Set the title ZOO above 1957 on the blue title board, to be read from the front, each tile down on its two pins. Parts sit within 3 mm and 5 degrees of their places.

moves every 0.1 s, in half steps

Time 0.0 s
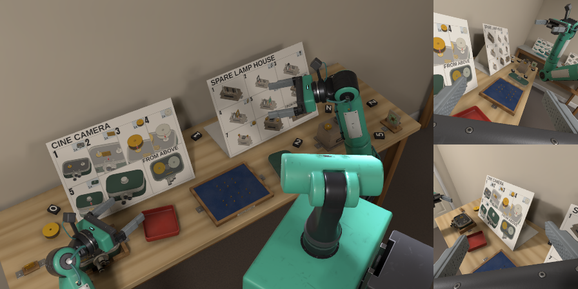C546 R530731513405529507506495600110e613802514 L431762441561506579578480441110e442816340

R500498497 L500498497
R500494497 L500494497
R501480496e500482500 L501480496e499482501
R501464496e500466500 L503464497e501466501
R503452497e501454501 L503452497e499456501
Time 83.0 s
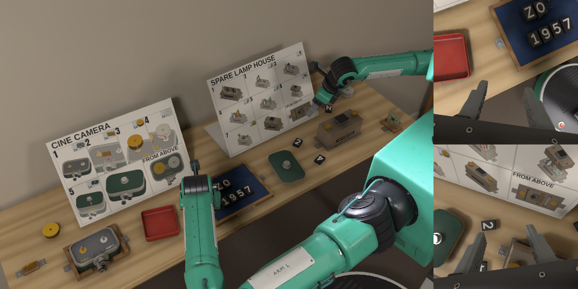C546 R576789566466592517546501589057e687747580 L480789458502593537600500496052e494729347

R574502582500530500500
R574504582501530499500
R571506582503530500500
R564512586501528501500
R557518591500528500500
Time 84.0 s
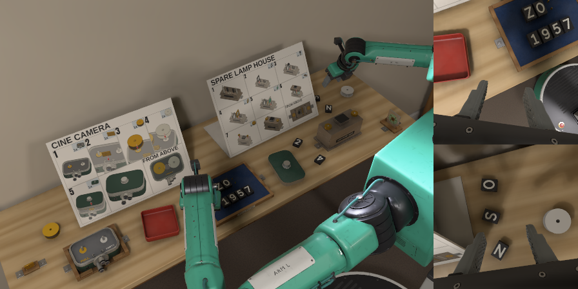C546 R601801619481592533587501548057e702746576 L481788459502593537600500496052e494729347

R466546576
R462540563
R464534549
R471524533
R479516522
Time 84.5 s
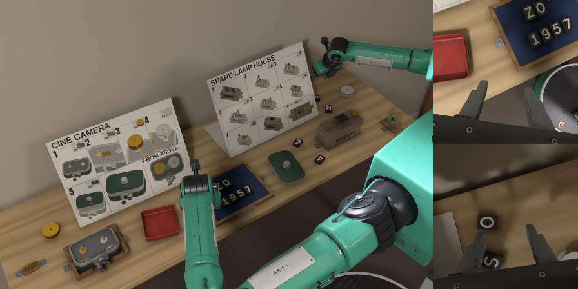C546 R592811635482593533589501546057e688751578 L480788459502593537600500496052e494729347

R490506510
R496500502
hold
hold
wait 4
R500498497
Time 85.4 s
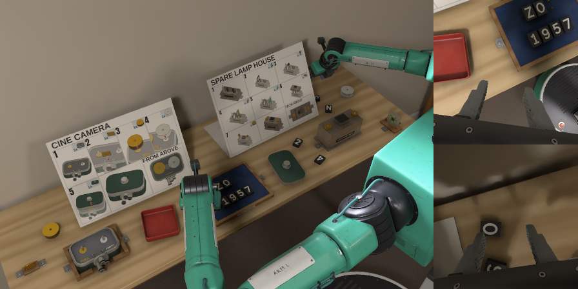C546 R590812637481592534588501547057e685752579 L481788458502593537600500496052e494729347

hold
hold
hold
R501504499501498499540
R500512500501498499540
R497522506500496500538
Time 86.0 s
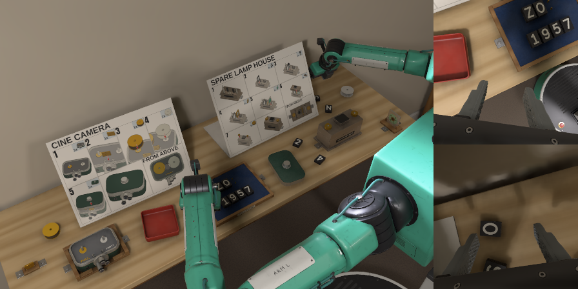C546 R590814637482592534588500548089e685753578 L481788458502593537600500496052e494729347

R496528507500496500500
R495530509
R496528510
R497522509
R499514504
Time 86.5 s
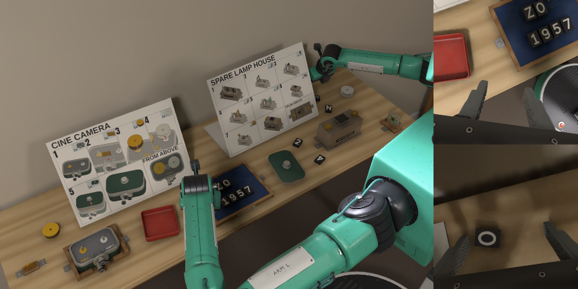C546 R588822639481592534587500549105e681756578 L481788459502593537600500496052e494729347

hold
hold
hold
R501498499501500501460
R501498499501500501460
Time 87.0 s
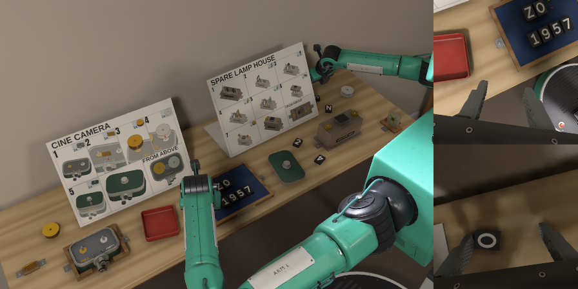C546 R588823640481592534587500549083e681756578 L481788458502593537600500496052e494729346

R501498499500500500460
R501498499500500500460
R501498499500500500475
hold
hold
R503498500500500500492
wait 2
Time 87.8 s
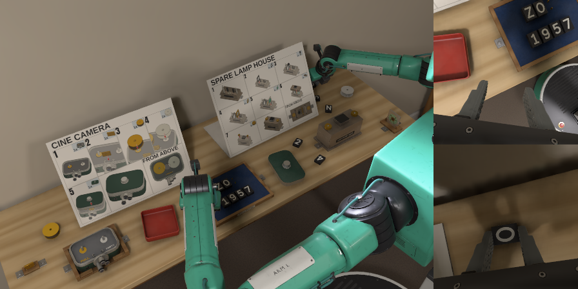C546 R588822640481592534587500549035e681756578 L481788458502593537600500496052e494729347

hold
R503484494
R507466487
R519452474
R530444460
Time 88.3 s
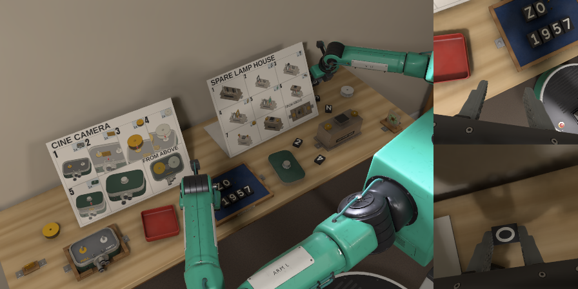C546 R591815636481592534587500549035e685754578 L480789459502593537600500496052e494729347

R540440447
R548438435e565466496
R551440427499492499500
R549442420499484499500
R532446409499474501500
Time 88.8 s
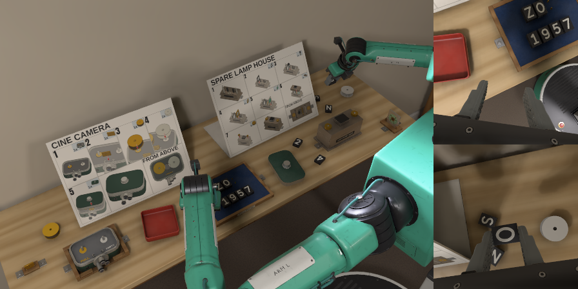C546 R603799617478592533583499556035e705745576 L481788458502593537600500496052e494729347

R509452401497468500500
R482460397499466499500
R459466398499466499500
R441476402500466500500
R431482407499466501500e450506518
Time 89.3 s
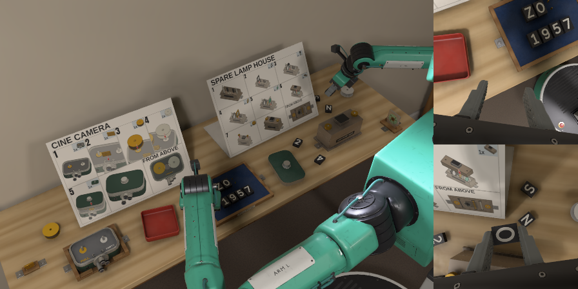C546 R595790589469592525561499579035e707743575 L481788458502593537600500496052e494729347

R427488411499466501500
R423490413500466500500
R420494416500466500500
R419496417499466501500
R417500418499466501500
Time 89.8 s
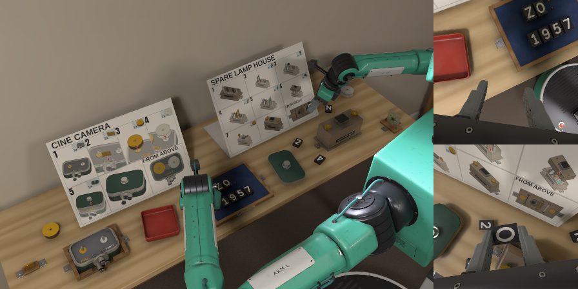C546 R573788566463592513533500595035e687747580 L480788459502593537600500496052e494729347

R417504418500466500500e408514506
R419508423500468500500e405512501
R418510424499468501500e405514495
R416516426499466501500
R415518427499466501500
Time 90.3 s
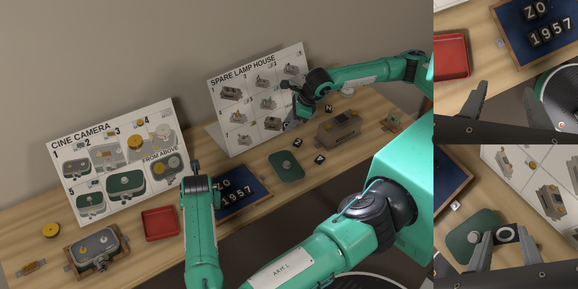C546 R550792545461592500501500600035e661751579 L480789458502593537600500496052e494729347

R416520428501468501500
R418520430501466501500
R416524431499466501500
R419528434499468501500
R419534434500468503500
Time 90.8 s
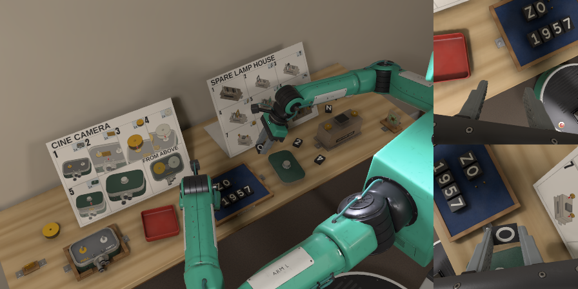C546 R529798527463592489473500596035e635756571 L480789458502593537600500496052e494729347

R422538437500468503500
R431544445501470501500
R444546455500472500500
R458542466499478501500
R475534479500486503500
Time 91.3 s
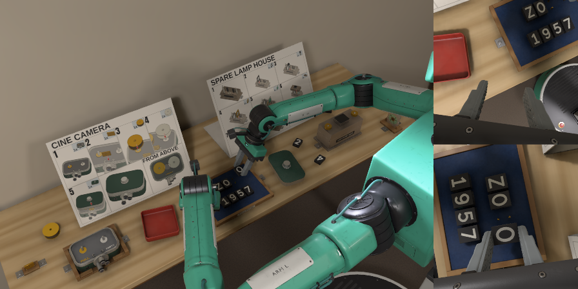C546 R510811512467592479446500584035e617760558 L480789458502593537600500496052e494729347

R491518492
R500504500500498500500
hold
R503496500
hold
R503498500
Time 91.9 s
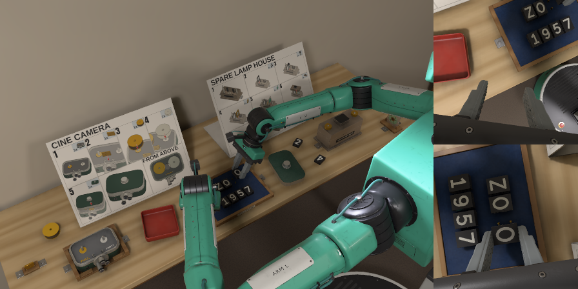C546 R509813512468592478445500583035e615761557 L480789458502593537600500496052e494729347

hold
R504498501
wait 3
R501500499
R498500496
R494502494
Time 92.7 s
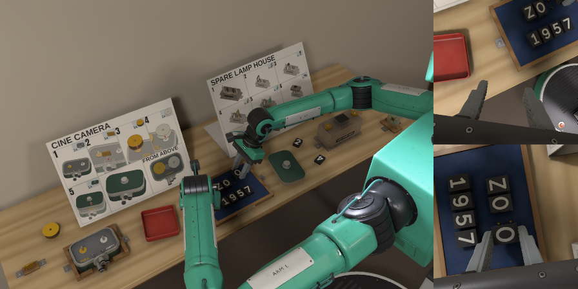C546 R509813511468592478445500583035e615761557 L480789458502593537600500496052e494729347

R493502493
R496504493
R496504493
R494504494
R496506496
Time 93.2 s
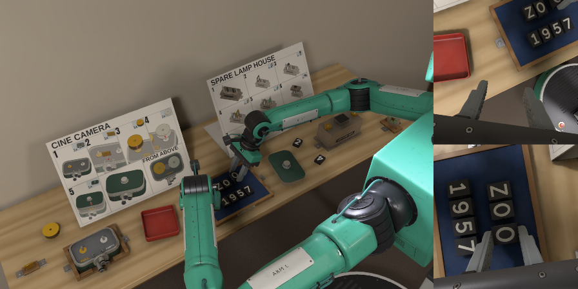C546 R506814510468592478445500583035e613762554 L480789458502593537600500496052e494729347

R500508497
R501508499
R501506499
R503506497
R504508498
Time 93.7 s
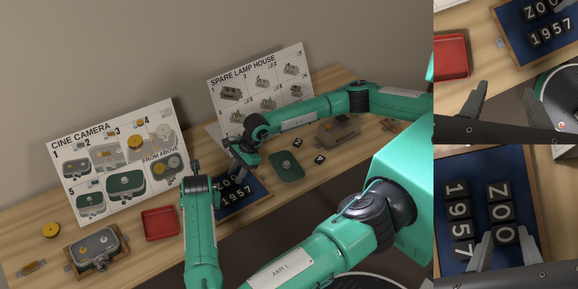C546 R506817509467592478445500583035e612763553 L480789458502593537600500496052e494729347

R503508500
R504508501
R503504500
hold
hold
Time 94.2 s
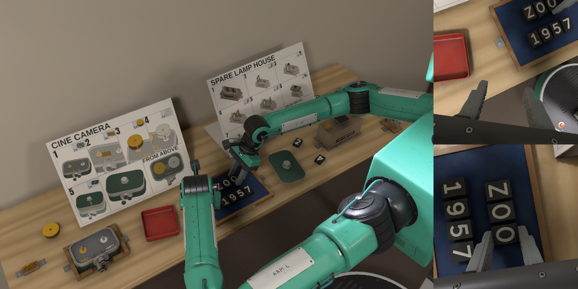C546 R506819509467592478445500583035e612764553 L480788458502593537600500496052e494729347

R503500500500500500516
R503496500
R503484500
R506468500
R514450497
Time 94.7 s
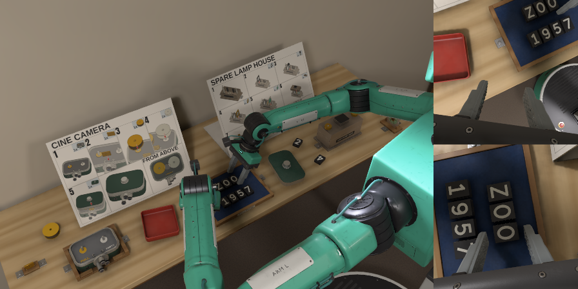C546 R506814509467592479445500583051e612762554 L480789458502593537600500496052e494729347

R524434495
R537422493
R548420493
R552428492
R549436489
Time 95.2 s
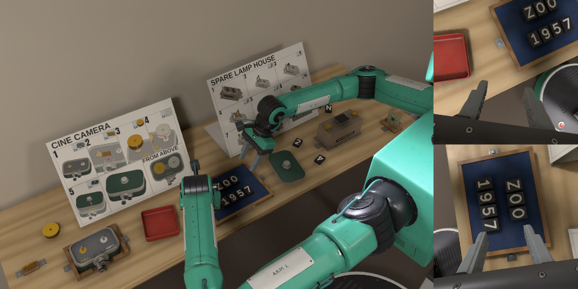C546 R518795507467592479445499583051e618754562 L481788458502593537600500496052e494729347

R542458491
R535480495
R521494495
hold
hold
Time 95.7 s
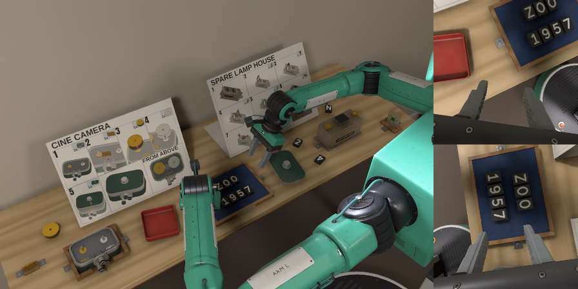C546 R523791506467592479445500583051e622752565 L480789458502593537600500496052e494729347

hold
hold
hold
hold
hold
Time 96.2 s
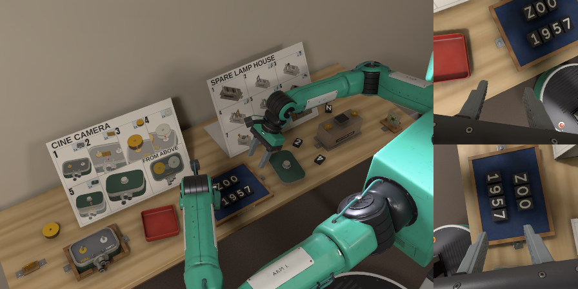C546 R523791506467592479445500583051e622752565 L480789458502593537600500496052e494729347

hold
hold
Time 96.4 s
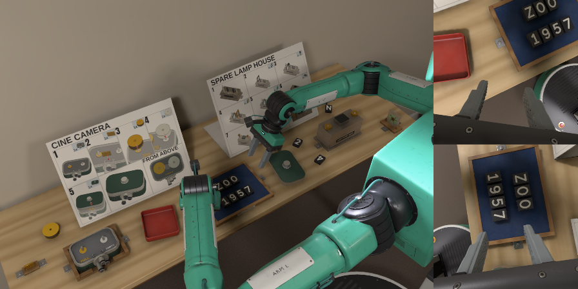C546 R523791506467592479445500583051e622752565 L480789458502593537600500496052e494729347

hold
hold
hold
hold
hold
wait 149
done
